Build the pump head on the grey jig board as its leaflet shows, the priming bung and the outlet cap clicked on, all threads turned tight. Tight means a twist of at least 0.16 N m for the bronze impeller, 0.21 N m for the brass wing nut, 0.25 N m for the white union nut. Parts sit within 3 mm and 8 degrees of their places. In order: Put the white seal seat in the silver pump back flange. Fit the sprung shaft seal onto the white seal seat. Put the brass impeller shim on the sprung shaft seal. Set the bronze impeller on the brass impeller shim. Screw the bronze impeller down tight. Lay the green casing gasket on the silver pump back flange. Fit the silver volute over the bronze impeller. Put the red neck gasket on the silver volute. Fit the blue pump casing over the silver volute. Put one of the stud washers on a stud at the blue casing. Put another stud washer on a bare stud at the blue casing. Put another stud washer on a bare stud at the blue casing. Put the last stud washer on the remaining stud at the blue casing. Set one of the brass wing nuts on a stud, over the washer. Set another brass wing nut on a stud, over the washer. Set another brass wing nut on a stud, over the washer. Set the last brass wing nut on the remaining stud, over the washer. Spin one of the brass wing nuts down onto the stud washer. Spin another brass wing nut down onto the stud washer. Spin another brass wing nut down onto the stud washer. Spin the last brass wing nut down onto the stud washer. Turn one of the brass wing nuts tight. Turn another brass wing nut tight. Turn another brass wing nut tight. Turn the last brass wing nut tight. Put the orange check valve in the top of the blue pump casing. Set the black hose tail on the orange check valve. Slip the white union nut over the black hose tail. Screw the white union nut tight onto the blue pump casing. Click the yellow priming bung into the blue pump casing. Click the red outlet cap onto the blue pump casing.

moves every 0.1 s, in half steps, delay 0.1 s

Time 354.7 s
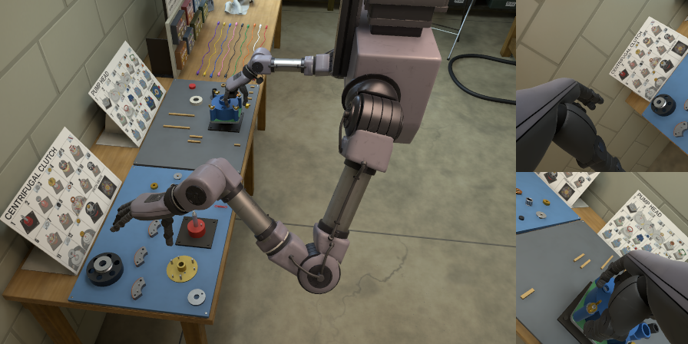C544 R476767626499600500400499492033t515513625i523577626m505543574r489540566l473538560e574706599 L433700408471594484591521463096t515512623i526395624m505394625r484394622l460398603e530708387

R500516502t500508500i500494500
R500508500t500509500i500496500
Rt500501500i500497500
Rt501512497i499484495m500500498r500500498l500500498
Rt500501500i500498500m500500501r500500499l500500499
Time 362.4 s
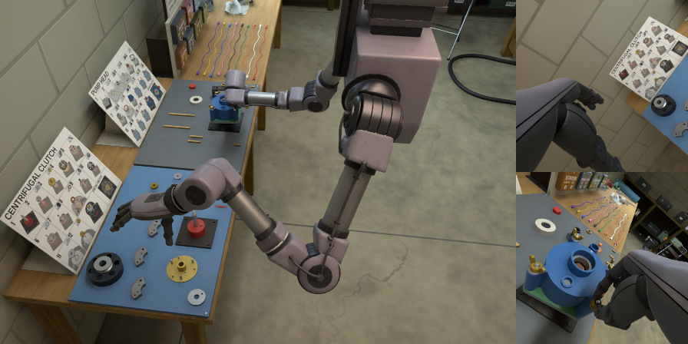C544 R476771626499600500511500599000t510536623i521556625m505545563r488543555l472540551e550719569 L433700407471594484591521463096t515512623i526395624m505394625r484394622l460398603e530708387

R502498499500514498500
R502498499500514500500
R502500499500514500500
R502500499500514498500
R502500499499514498500
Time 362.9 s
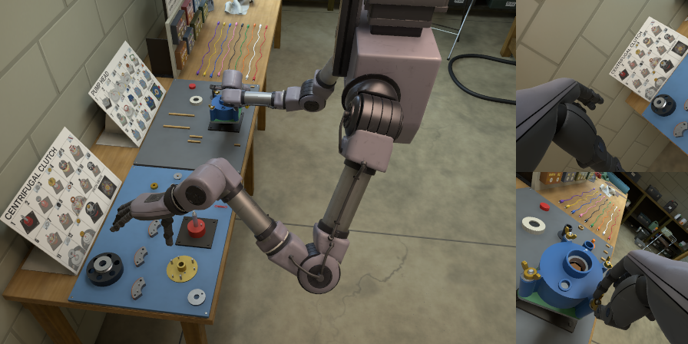C544 R476771626500600501523499597000t510536623i521556625m505545563r488543555l472540551e546718568 L433700407471594484591521463096t515512623i526395624m505394625r484394622l460398603e530708387

R502500499498514500500
R502500499500514500500
R502500499500514500500
R502500499498514500500
R502500499499514498500
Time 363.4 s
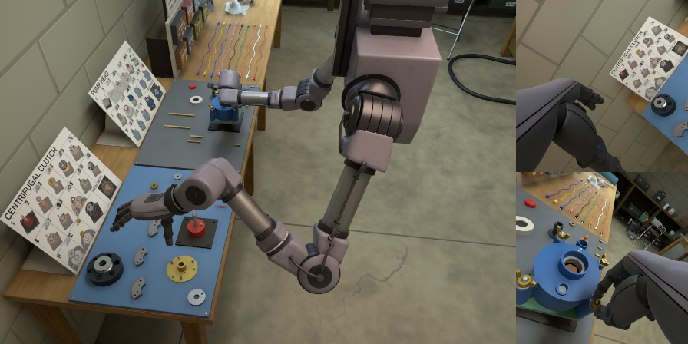C544 R476771626499600501533500594000t510536623i521556625m505545563r488543555l472540551e544718568 L433700407471594484591521463096t515512623i526395624m505394625r484394622l460398603e530708387

R502500499499514498500
R502500499498516500500
R502500499500516500500
R502500500500494500500
hold
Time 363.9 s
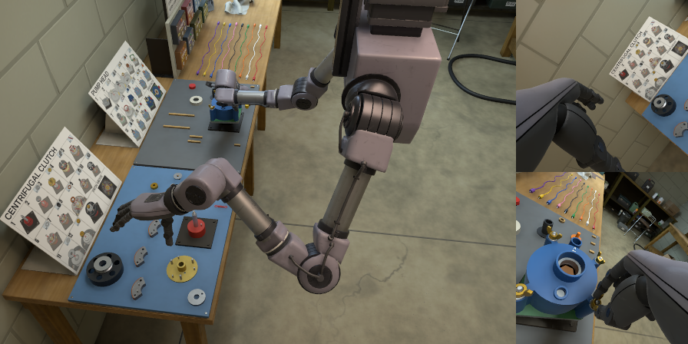C544 R476771626499600501539500592000t510536623i521556625m505545563r488543555l472540551e541717568 L433700407471594484591521463096t515512623i526395624m505394625r484394622l460398603e530708387

hold
hold
hold
R500500500500498498500t507509498i499491497
R500498500500492498500t500501500i500499500
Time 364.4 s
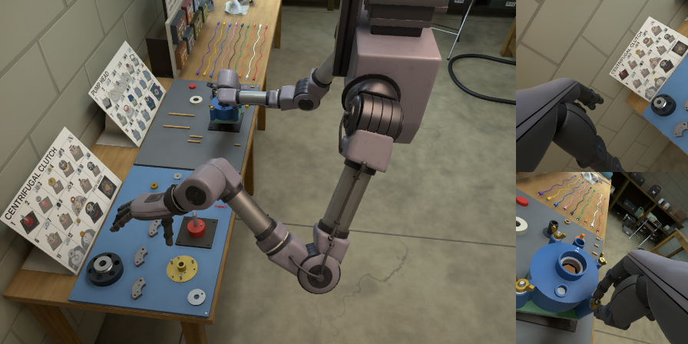C544 R476771626500600501537500593000t511536624i521556625m505545563r488543555l472540551e542717568 L433700407471594484591521463096t515512623i526395624m505394625r484394622l460398603e530708387

R502494500500484500500t500499500i500501500
R502490500500480500500
R502482500500480500500t501499500i500501500
R500474500498486500500
R500470500498504500500t501495500i501504500m500500501r500500501
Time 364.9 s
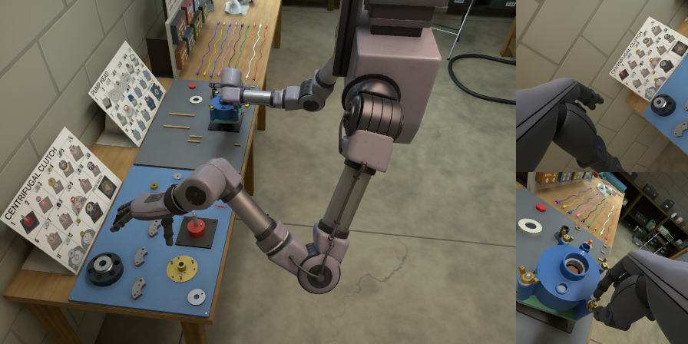C544 R476769626500600501522499598003t510534624i521559626m505545563r488543555l472540551e546718568 L433700407471594484591521463096t515512623i526395624m505394625r484394622l460398603e530708387

R500470500500522500500t502495500i500506499m500499505r500498505l500499504
R498476500500526500500t503496500i500505500m500500506r500497506
R498486500500522500500t503498500m500500506r500498507l500499505
R500496500500512500500m500500506r500499505l500499504
Rm500499505r500500504l500499504
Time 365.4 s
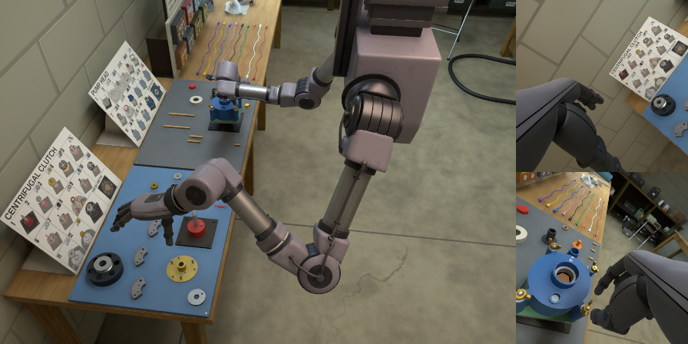C544 R476763626500600500538500593010t514529624i522564626m505544570r489540563l473539556e543717569 L433700407471594484591521463096t515512623i526395624m505394625r484394622l460398603e530708387

Rt501499501
hold
hold
B506494500
B516483500
B527472500
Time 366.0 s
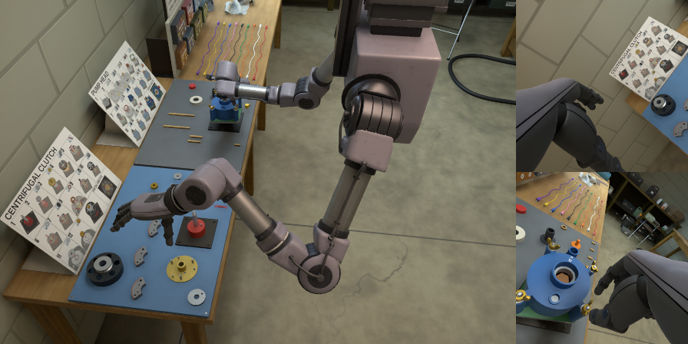C544 R476763626500600500538500592011t515528625i522564626m505543574r489540566l473538559e542717570 L433700408472594484591521463096t515512623i526395624m505394625r484394622l460398603e529708388

R497494505 B534465500
B538462500
B538461500
B534465500
B527473500
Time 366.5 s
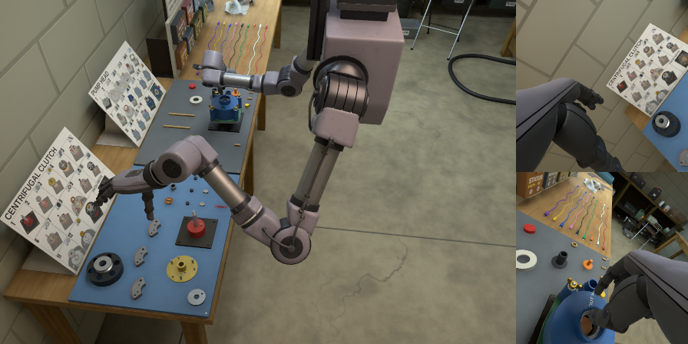C544 R458762650500600500538500592011t515528625i522564626m505543574r489540566l473538559e523717595 L415700431471594484591521463096t515512623i526395624m505394625r484394622l460398603e511708413

B516484500
hold
hold
hold
hold
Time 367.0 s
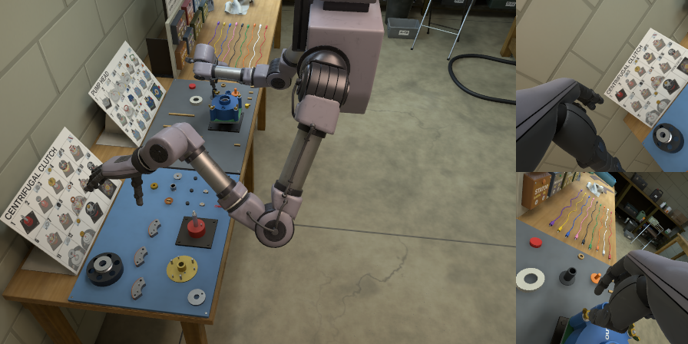C544 R454763656500600500538500592011t515528625i522564626m505543574r489540566l473538559e520717600 L410700438472594484591521463096t515512623i526395624m505394625r484394622l460398603e507708417

hold
hold
R500500500500486500500
R500500500500470500500
R502502499500448500500
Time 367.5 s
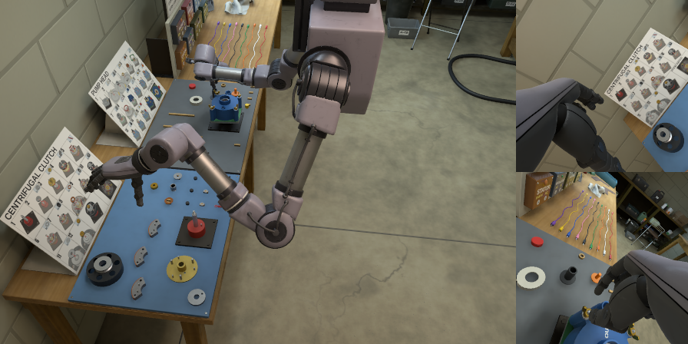C544 R454763656500600500531500595011t515528625i522564626m505543574r489540566l473538559e523718600 L410700438471594484591521463096t515512623i526395624m505394625r484394622l460398603e507708417

R500500500500428500500
R500502498500416500500
R500500500500410502500
R500500498500410502500
R500500498500408502500
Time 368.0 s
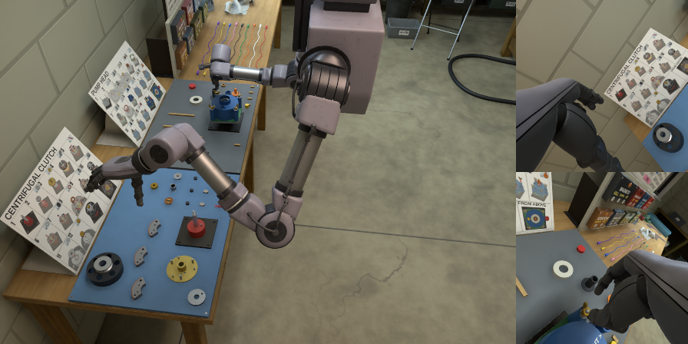C544 R454763656501600500468500595011t515528625i522564626m505543574r489540566l473538559e539720605 L410700438471594484591521463096t515512623i526395624m505394625r484394622l460398603e507708417

R499500498498406501500
R500500500498408501500
R500500500500410502500
R500502498500412502500
R500510500498426501500
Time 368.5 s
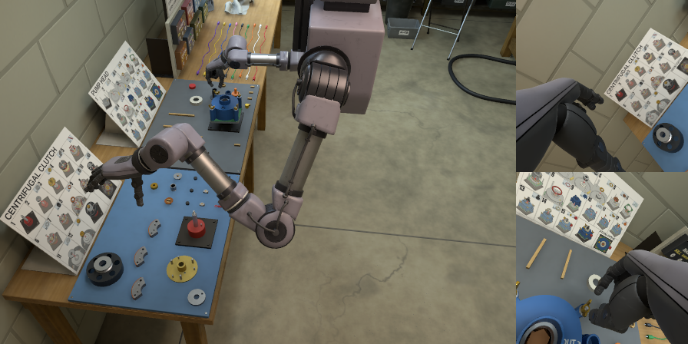C544 R454763655501600501407500538011t515528625i522564626m505543574r489540566l473538559e554711622 L410700438471594484591521463096t515512623i526395624m505394625r484394622l460398603e507708417

R498518501498446501500
R498528500498468501500
R500532500498488500500
R500528498
R500516500
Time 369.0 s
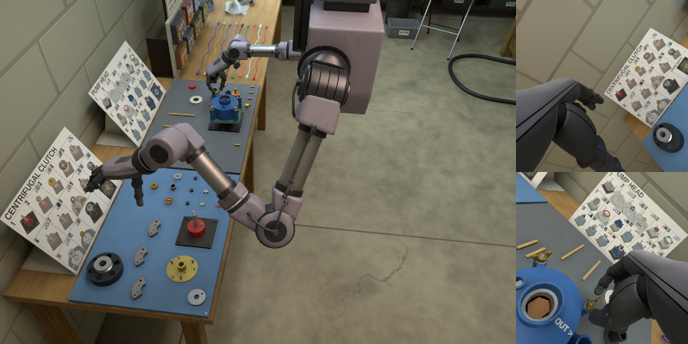C544 R454770655500600500400500495011t515528625i522564626m505543574r489540566l473538559e551707627 L410700438471594484591521463096t515512623i526395624m505394625r484394622l460398603e507708417

R500508500500500500500
hold
R500500500
hold
hold
hold
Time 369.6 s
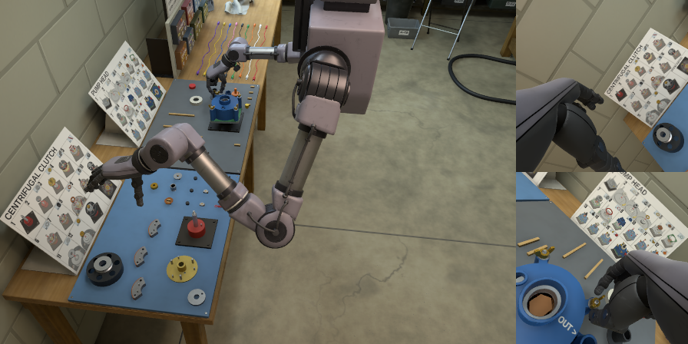C544 R454771655500600500400500495011t515528625i522564626m505543574r489540566l473538559e551708627 L410700438471594484591521463096t515512623i526395624m505394625r484394622l460398603e507708417

Rt500505500i500497500
Rt500507500i499495500
hold
Rt500505500i499495500
Rt501505498i500497499
Rt501511496i499491496m500500498r500500498l500500498
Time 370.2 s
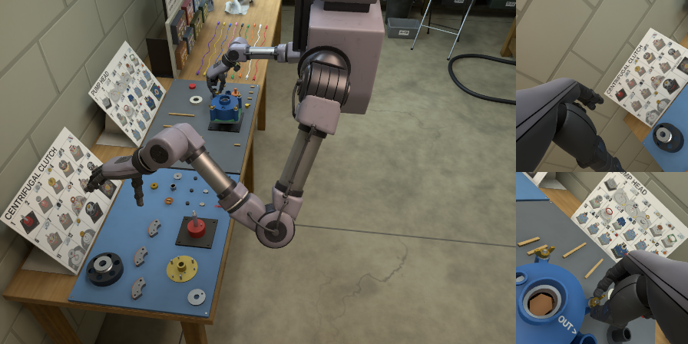C544 R454771655500600500400500495003t515533625i521559626m505543574r489540566l473538559e551708627 L410700438471594484591521463096t515512623i526395624m505394625r484394622l460398603e507708417

Rt502516494i499487494m500500497r500500497
Rt502516494i499486494m500500497r500500497l500500497
R500498500500518500500t503516494i499486494m500500497r500500497
R500498500500548500500t503509497i500492497m500500497r500500497l500500498
R500498500500570500500m500500497r500500497l500500498
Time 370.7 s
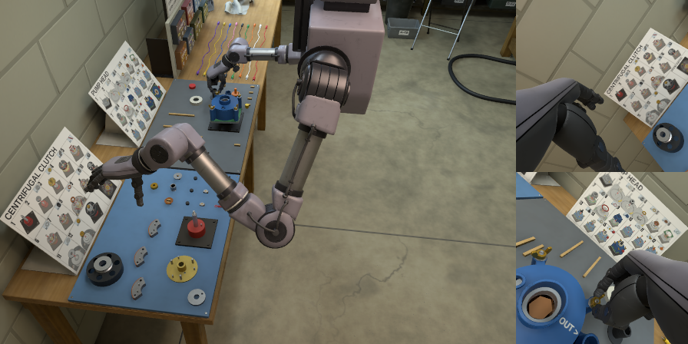C544 R454772655501600500400501505000t513536624i521558625m505543570r489540562l473538556e552708626 L410700438471594484591521463096t515512623i526395624m505394625r484394622l460398603e507708417

R501498502502578500500m500500497r500501497l500500498
R502498500502580500500t505512496i499489496m500500497r500501497l500501498
R502498500502580500500t505515495i499487495m500500497l500501498
R501498502502572500500t505512497i499489496m500500497r500501498l500501498
R501498502502556500500t507514496i499487495m500501498l500501498
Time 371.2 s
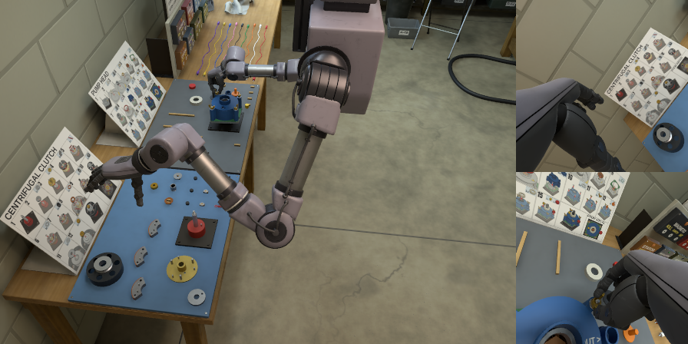C544 R455772655500600499428500570000t511536623i521558625m505543565r488541557l473539553e550717612 L410700438471594484591521463096t515512623i526395624m505394625r484394622l460398603e507708417

R501498502500546498500t508517495i499485494r500501499
R501498502500542498500t509519493i499483493m500501499r500501499l500501499
R501498502502540499500t509521492i499481491
R502498500502538499500t509523491i498480491
R502498500500538500500t510524491i498479490
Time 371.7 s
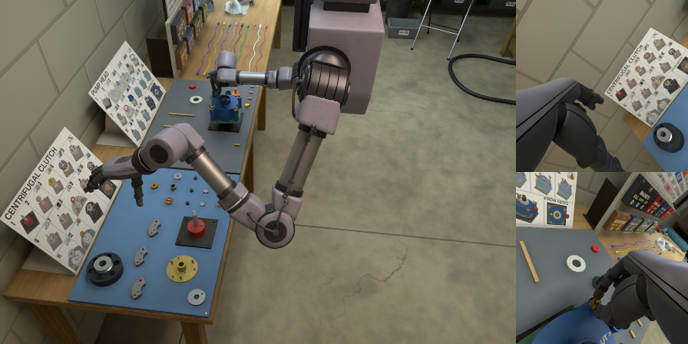C544 R455772654500600500463500593000t511536624i521557625m505545563r488543556l472540551e542720604 L410700438471594484591521463096t515512623i526395624m505394625r484394622l460398603e507708417

R504498501500538500500
R503500503500532498500
R503500503500522498500t512522491
R504498501500516498500t513522492i498481491
R504498501500514498500
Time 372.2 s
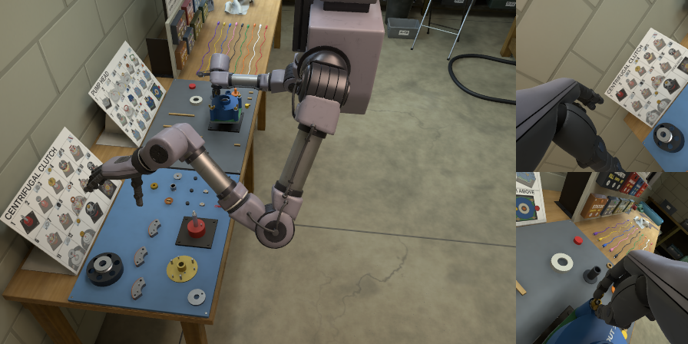C544 R454772654499600500489500599000t509537623i521556625m505545563r488543556l472540551e535721600 L410700438471594484591521463096t515512623i526395624m505394625r484394622l460398603e507708417

R504500501499514498500t514520493i499482492
R504500501499512498500
R504498501500512500500
R504500501500514500500t514519493i498483493
R504500501499514498500
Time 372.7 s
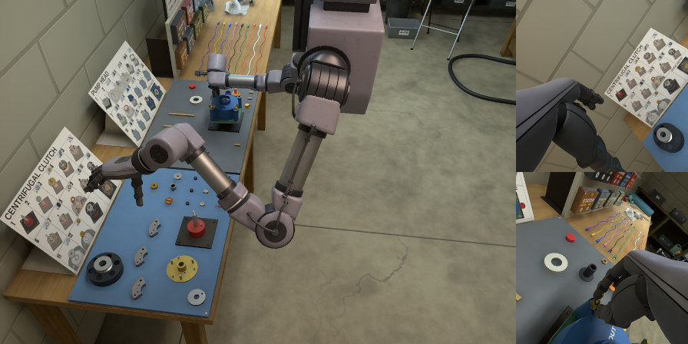C544 R455771654499600500500500600000t510537624i521557625m505545563r488543556l472540551e532721599 L410700438471594484591521463096t515512623i526395624m505394625r484394622l460398603e507708417

R504500501499514498500t514518494
R504500501500514498500i499484493
R504500501500514498500t513517495i499485494
R504500501498514500500t513516495i499486494
R504500501498514500500t512515495i499487495
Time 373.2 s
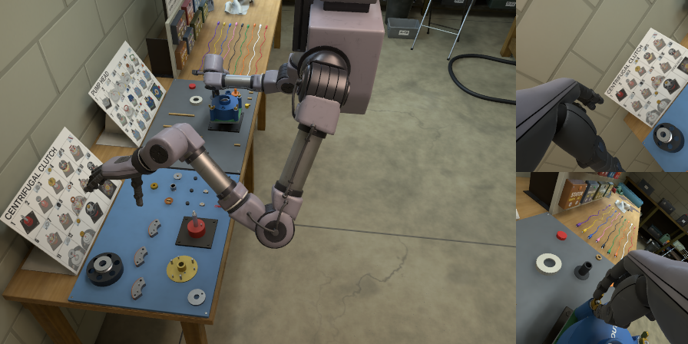C544 R455771654500600501512500599000t510536624i521557625m505545563r488543556l472540551e528720598 L410700438471594484591521463096t515512623i526395624m505394625r484394622l460398603e507708417

R504500501500514498500t512514496i499488495
R504500501500514498500
R504500501498514500500t511513496i499489496
R504500499498514500500
R504500499499514498500i499490496
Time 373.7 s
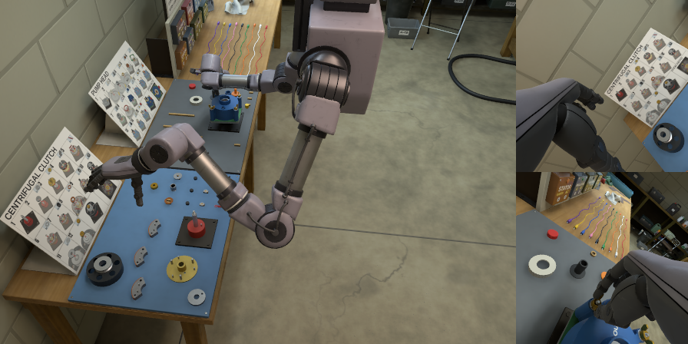C544 R455771654499600500523500597000t510536624i521557625m505545563r488543556l472540551e525719598 L410700438471594484591521463096t515512623i526395624m505394625r484394622l460398603e507708417

R504500499499514498500t511512497
R504500499499516498500
R502500500500500500500
hold
hold
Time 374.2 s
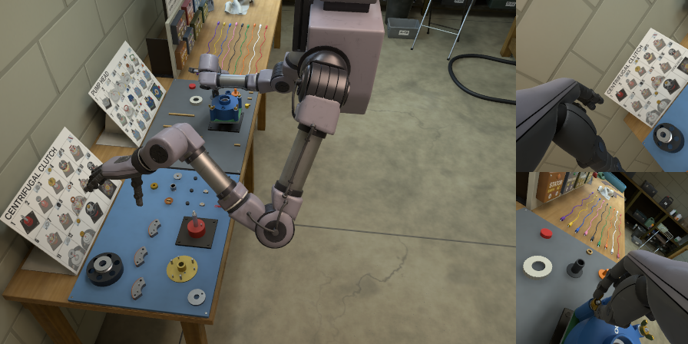C544 R455771654499600501528500596000t510536624i521557625m505545563r488543556l472540551e523719597 L410700438471594484591521463096t515512623i526395624m505394625r484394622l460398603e507708417

hold
hold
Rt510512497i499491497
R502500500500496500500t505505499i500496499
R502498500500490500500t500499500i500500499
R502492500499482498500i500501500
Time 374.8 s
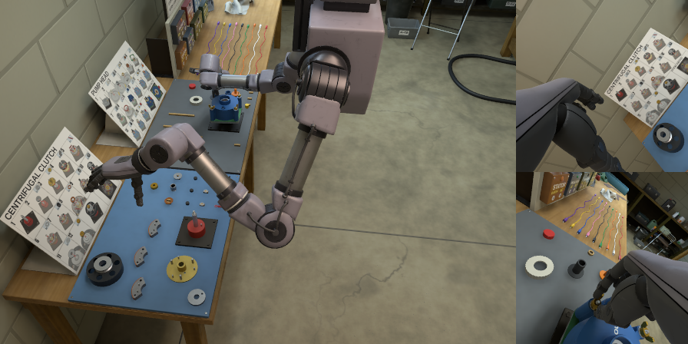C544 R455771654499600501524499597001t509535624i521557625m505545563r488543556l472540551e525719597 L410700438471594484591521463096t515512623i526395624m505394625r484394622l460398603e507708417

R502486500499476498500
R501476496500470500500t501499500i500501500
R501470490500462500500t500498500
R497474479498448500500t501494500i501505500m500500501r500500501l500500501
R494482467498432500500t503494500m500499505r500499505l500499504
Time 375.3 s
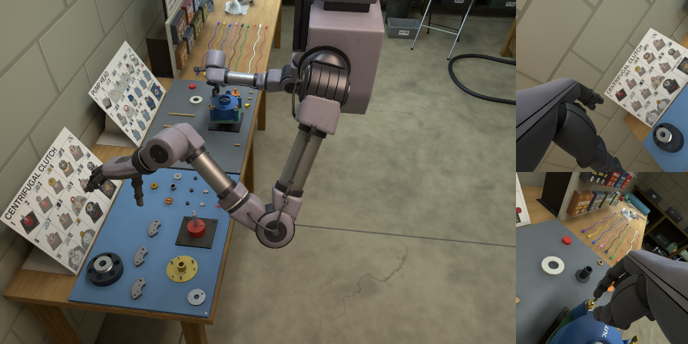C544 R454765652500600500491500600005t510532624i522560625m505545563r488543556l472540551e534721599 L410700438471594484591521463096t515512623i526395624m505394625r484394622l460398603e507708417

R491492456498418500500t504496500m500500506l500499504
R490500450498410501500m500500506r500499505l500499505
R491502448500406502500t502500500m500500506r500499505l500499504
R493502449500404502500m500499505r500499505l500499504
R491500448498404501500t501500500l500499502
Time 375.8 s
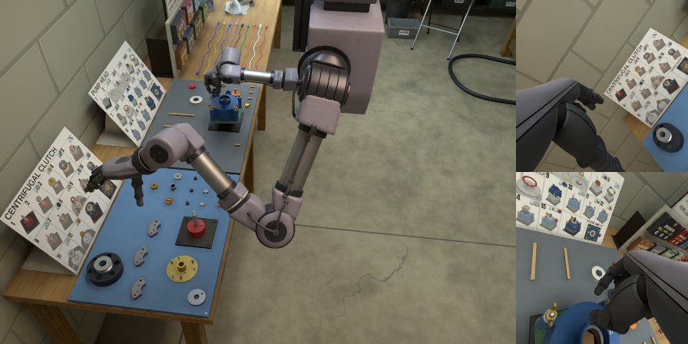C544 R452764640501600500426500567010t514528624i522564626m505544572r489541563l473539558e548722601 L410700438472594484591521463096t515512623i526395624m505394625r484394622l460398603e507708417

R491502448498406500500l500499501
R491508454498418500500m500500501
R493514463498432501500
R495522478498456501500
R497528489498480501500
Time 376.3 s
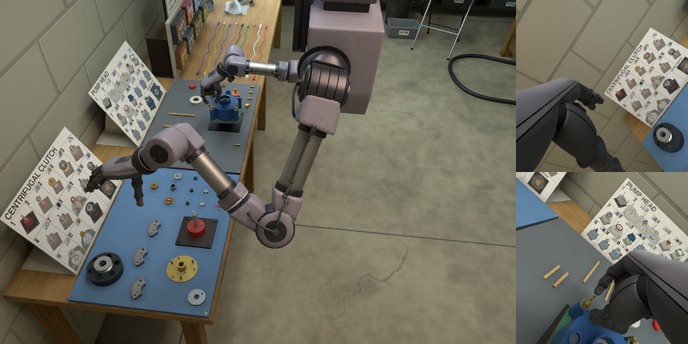C544 R450767629501600501400501499010t515528624i522564626m505543574r489541566l473537559e553718609 L410700438471594484591521463096t515512623i526395624m505394625r484394622l460398603e507708417

R497526495
R500516500498498500500
R502508500
R500502500
hold
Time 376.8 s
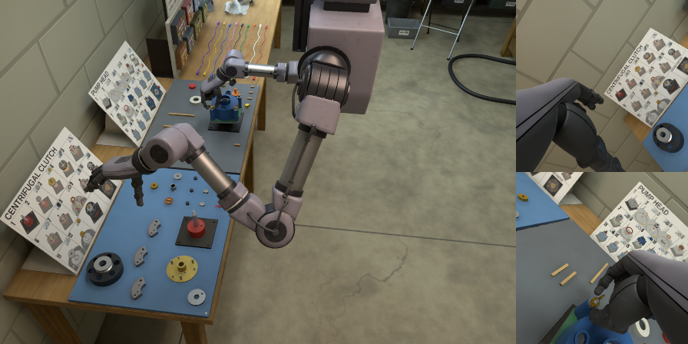C544 R450771628501600500400501493010t515528624i522564626m505543574r489541566l473537559e551719609 L410700438471594484591521463096t515512623i526395624m505394625r484394622l460398603e507708417

hold
Rt500502500i500498500
Rt500505500i499495500
hold
Rt500505500i499495500
Rt500504500i499496500
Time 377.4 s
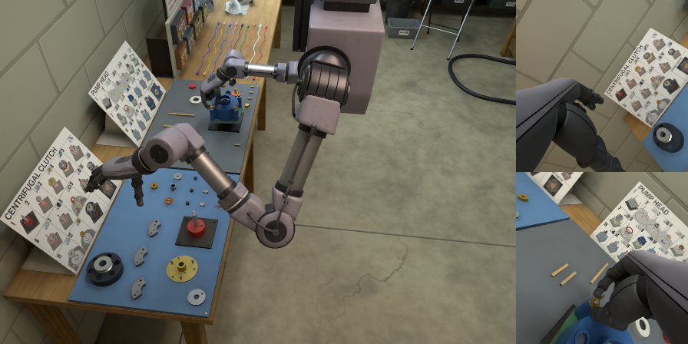C544 R450771628501600500400501493004t515532624i522560626m505543574r489541566l473537559e551719609 L410700438471594484591521463096t515512623i526395624m505394625r484394622l460398603e507708417

Rt501504499i500496499
Rt502512496i499488495m500500497r500500498l500500498
Rt502520492i498480490r500500497
R500500500500506500500m500500497l500500497
R502500500500534500500t503521492i498480490m500500497r500500497
R502500500500562500500t505517494i499483492m500500497r500500497l500500498
